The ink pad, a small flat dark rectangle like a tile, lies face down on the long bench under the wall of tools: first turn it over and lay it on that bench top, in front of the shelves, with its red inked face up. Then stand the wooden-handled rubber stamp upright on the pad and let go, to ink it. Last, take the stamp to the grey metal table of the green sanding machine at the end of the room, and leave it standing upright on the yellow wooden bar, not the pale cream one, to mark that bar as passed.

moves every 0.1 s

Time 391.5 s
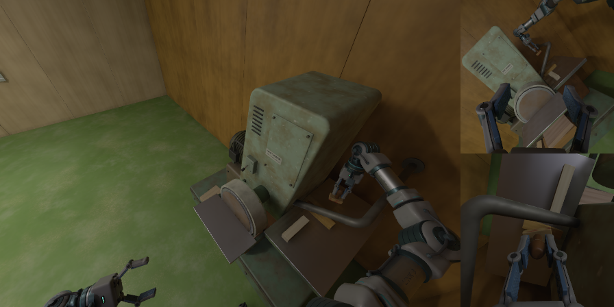C542 R621662371488598485420500560024e629618298 L443653287594500535525571434080e362635196 E480541

R521514520501519498500
R515524515502519498500
R510536510501519499500
R505545505501519499500
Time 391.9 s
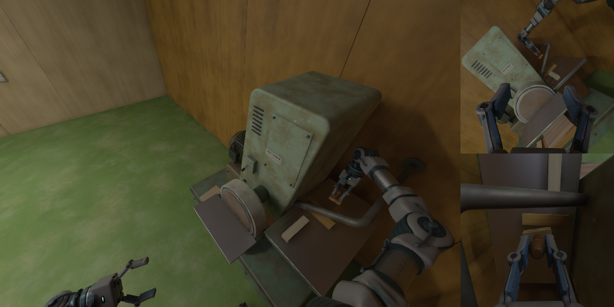C542 R627675377485598488440501580024e626618303 L443653287594500535525571434080e362635196 E480541

R501548502502518499500
R500541500502515499500
R499529499501511500500
R499514499
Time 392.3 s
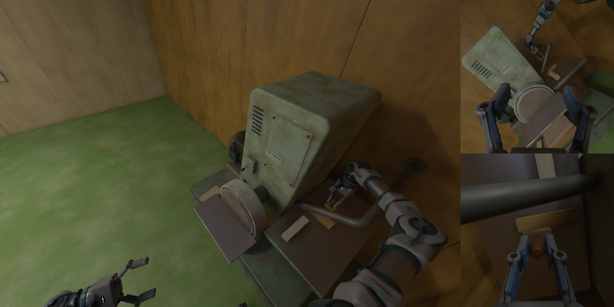C542 R627691377484598492457501590024e626621303 L443653287594500535524571434080e362635196 E480541

R499504499
hold
hold
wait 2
R498497499
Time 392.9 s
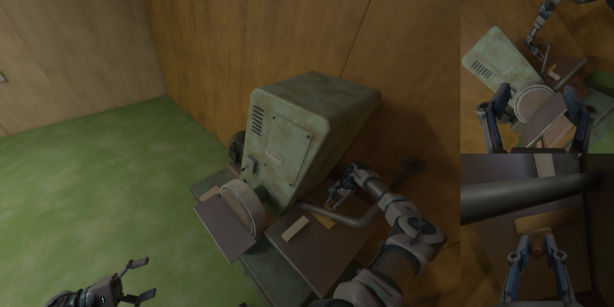C542 R627692377484598492457500590024e626621303 L443653287594500535524571434080e362635196 E480541

R497497498
R497497498
hold
hold
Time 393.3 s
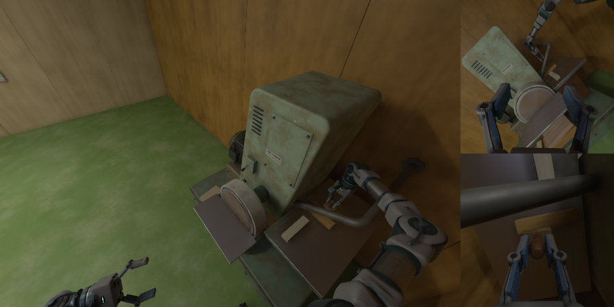C542 R626692377484598492457500590024e626621303 L443653287594500535524571434080e362635196 E480541

R497506500
R494515502500499500500
R492523504501498500500
R491526504501497499500
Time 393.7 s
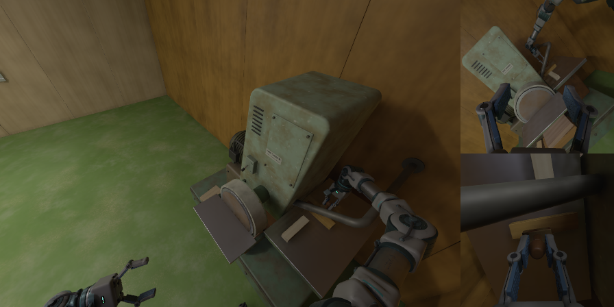C542 R624700378484598492455500589024e624622306 L443653287594500535525571434080e362635196 E480541

R494523502
R497517500
R498510499
R499506498
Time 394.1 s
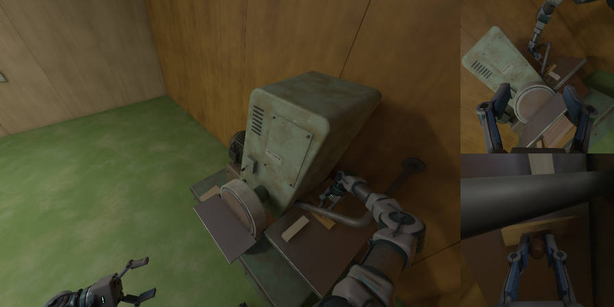C542 R623708379485598492454500589024e622624309 L443653287594500535524571434080e362635196 E480541

R500505498
R500504499
R499501499
hold
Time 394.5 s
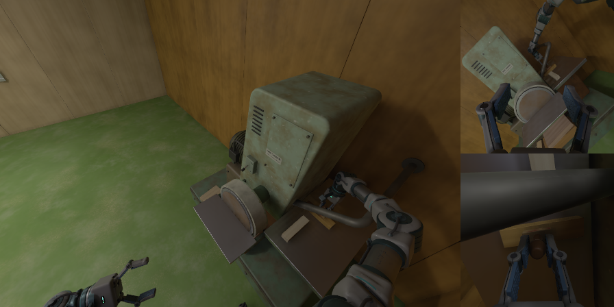C541 R623709379485599492454500589024e621625310 L443653287594500535524571434080e362635196 E480541

hold
R499500499500500500528
hold
hold
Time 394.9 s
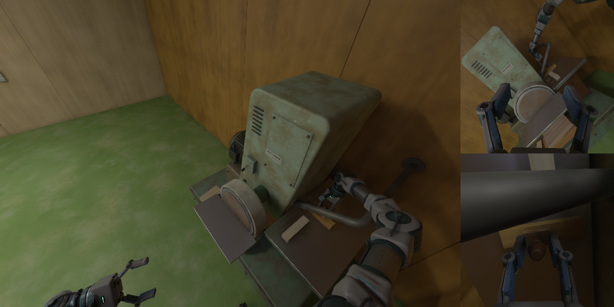C542 R623710379485599492454500589045e621625310 L443653287594500535524571434080e362635196 E480541

hold
hold
hold
R499494498
R499488498
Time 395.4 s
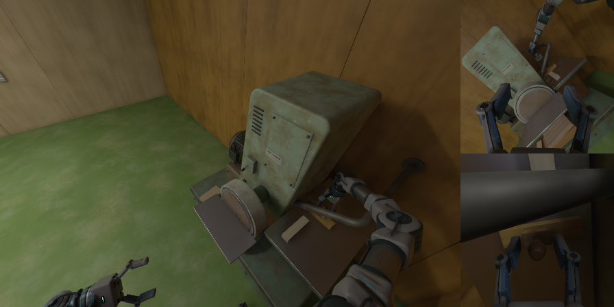C542 R623709379485599492454500589052e622625309 L443653287594500535525571434080e362635196 E480541

R499481499
R500475499
R500470498
R500467497
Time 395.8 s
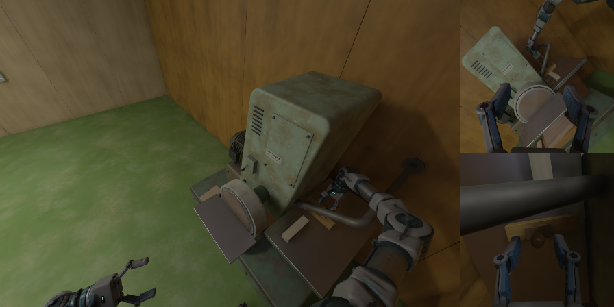C542 R623700379485599492454500589052e624623306 L443653287594500535524571434080e362635196 E480541

R501463496
R501458495499500501500
R502454494
R502452494
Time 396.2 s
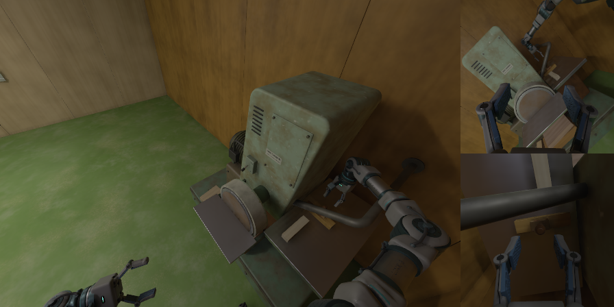C542 R624683377484598492454500589052e627620302 L443653287594500535525571434080e362635196 E480541

R502458494
R501467495
R501479496
R500490498
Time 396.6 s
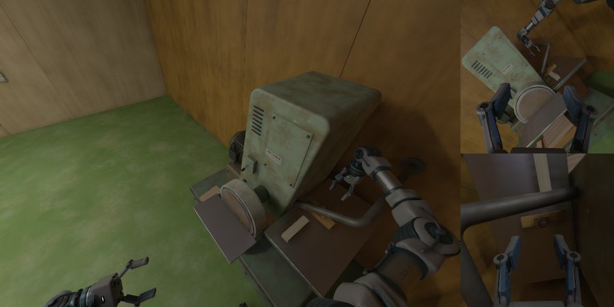C541 R625669376484598492454500589052e628619300 L443653287594500535525571434080e362635196 E480541

hold
hold
hold
hold
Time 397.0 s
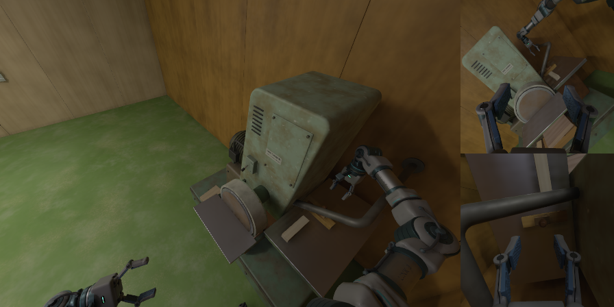C542 R625668376484598492454500589052e628618300 L443653287594500535525571434080e362635196 E480541

hold
hold
hold
hold
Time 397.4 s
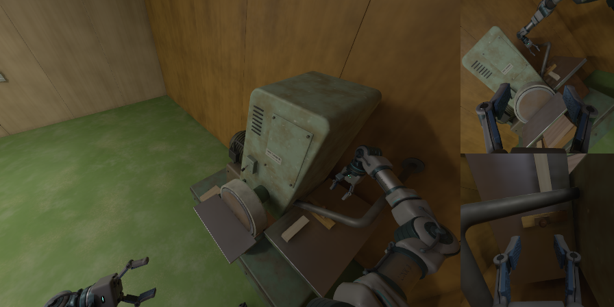C542 R625669376484598492454500589052e628618300 L443653287594500535524571434080e362635196 E480541

hold
hold
hold
hold
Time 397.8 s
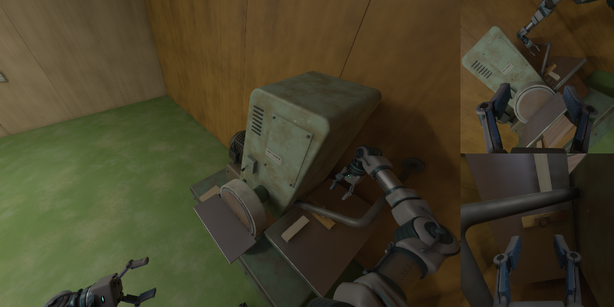C542 R625669376484598492454500589052e628618300 L443653287594500535524571434080e362635196 E480541

done
